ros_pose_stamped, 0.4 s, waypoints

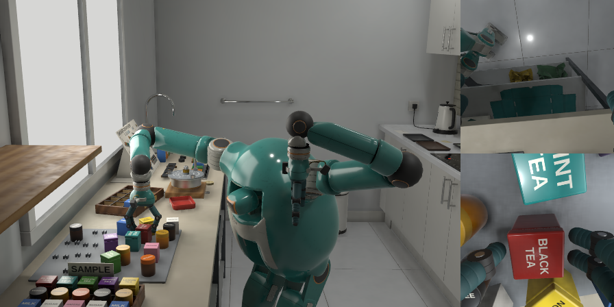R 398 -259 62, -1 0 -100, 63 -78 0, 57, tips 0 -38 145, 12 37 147, -12 36 147. L 267 359 272, -1 0 -100, 76 65 0, 126, tips 0 75 145, 12 -74 147, -12 -74 147. Base. Camera 1205 1229 722, -61 -76 -23, -78 63 0
right_pose: {position: {x: 0.3976, y: -0.2589, z: 0.0617}, orientation: {x: -0.942, y: -0.335, z: 0.002, w: 0.002}}
right_gripper: {position: 0.0574}
right_thumb: {thumb_x: 0.0000, thumb_y: -0.0380, thumb_z: 0.1453}
right_index: {index_x: 0.0115, index_y: 0.0367, index_z: 0.1467}
right_middle: {middle_x: -0.0115, middle_y: 0.0363, middle_z: 0.1466}
left_pose: {position: {x: 0.2671, y: 0.3594, z: 0.2723}, orientation: {x: -0.417, y: -0.909, z: 0.001, w: 0.003}}
left_gripper: {position: 0.1261}
left_thumb: {thumb_x: 0.0000, thumb_y: 0.0751, thumb_z: 0.1454}
left_index: {index_x: 0.0115, index_y: -0.0740, index_z: 0.1466}
left_middle: {middle_x: -0.0115, middle_y: -0.0740, middle_z: 0.1466}
base: {forward: 0.0000, left: 0.0000, turn_left: 0.000}

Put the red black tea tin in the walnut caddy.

right_pose: {position: {x: 0.3975, y: -0.2588, z: 0.0598}, orientation: {x: -0.943, y: -0.334, z: 0.002, w: 0.002}}
right_gripper: {position: 0.0484}
right_thumb: {thumb_x: 0.0000, thumb_y: -0.0329, thumb_z: 0.1453}
right_index: {index_x: 0.0115, index_y: 0.0317, index_z: 0.1467}
right_middle: {middle_x: -0.0115, middle_y: 0.0313, middle_z: 0.1467}
left_pose: {position: {x: 0.2671, y: 0.3596, z: 0.2725}, orientation: {x: -0.417, y: -0.909, z: 0.001, w: 0.003}}
base: {forward: 0.0001, left: 0.0002, turn_left: 0.000}
